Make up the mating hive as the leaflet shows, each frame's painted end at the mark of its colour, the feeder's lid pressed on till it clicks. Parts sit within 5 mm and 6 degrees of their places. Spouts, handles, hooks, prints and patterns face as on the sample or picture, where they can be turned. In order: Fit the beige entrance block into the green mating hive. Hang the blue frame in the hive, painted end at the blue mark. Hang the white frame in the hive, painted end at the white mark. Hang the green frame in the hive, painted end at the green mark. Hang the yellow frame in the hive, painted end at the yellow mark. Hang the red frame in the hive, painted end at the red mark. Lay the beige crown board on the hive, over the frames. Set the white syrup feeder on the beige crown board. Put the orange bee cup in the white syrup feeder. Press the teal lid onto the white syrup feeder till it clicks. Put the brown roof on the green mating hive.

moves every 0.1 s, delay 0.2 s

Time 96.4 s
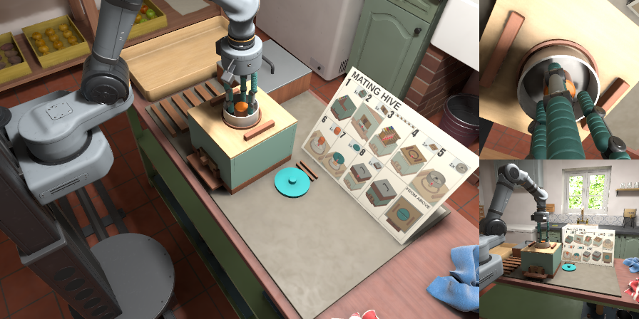C551 R501678440501600499594499535047e447579432

R528478479500511500491
R536493473500517500500
R540505471500521500500
R541516471500524500500
R539523472500525500500
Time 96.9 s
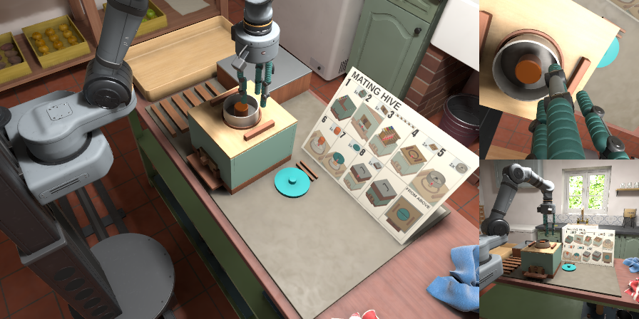C551 R511666432501600499598500520041e454581427

R536530473500525499500
R533535475500525499500
R527541480500525499500
R523545484500524499500
R517549489500523498500
